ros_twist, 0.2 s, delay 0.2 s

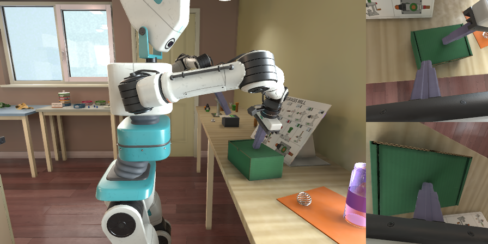R 505 13 108, -4 42 -91, -12 90 42, 0. L 404 124 234, 44 -22 -87, 1 -97 25, 0. Base. Camera 135 -845 420, 6 97 -23, 100 -6 0

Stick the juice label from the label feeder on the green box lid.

right_twist: {linear: {x: 0.019, y: -0.148, z: 0.105}, angular: {x: -0.02, y: -0.23, z: 0.00}}
right_gripper: {position: 0.000}
left_twist: {linear: {x: 0.033, y: 0.235, z: -0.041}, angular: {x: 0.44, y: -0.27, z: -0.38}}
left_gripper: {position: 0.040}
cmd_vel: {linear: {x: 0.000, y: 0.000}, angular: {z: 0.00}}
